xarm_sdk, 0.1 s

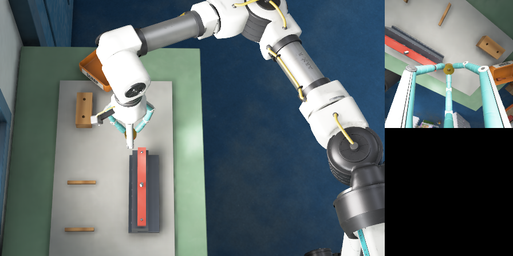R 479 -438 108, 0 0 -100, -12 -99 0, 24, tips 0 -18 198, 16 9 199, -16 9 198. Base. Camera 540 180 1544, -13 -39 -91, -98 18 7
arm.set_servo_cartesian([479.3, -437.6, 108.2, 180.0, 0.0, -7.0])
arm.set_gripper_position(116)
arm.move_thumb(0.0, -18.1, 198.2)
arm.move_index(15.9, 8.9, 198.6)
arm.move_middle(-16.1, 9.1, 198.4)
base.move(0.0, 0.0, 0.0)

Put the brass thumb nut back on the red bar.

arm.set_servo_cartesian([478.2, -410.1, 116.7, 180.0, 0.1, 16.5])
arm.set_gripper_position(43)
arm.move_thumb(0.0, -5.4, 194.2)
arm.move_index(-2.0, -0.9, 191.6)
arm.move_middle(1.7, -1.7, 191.4)
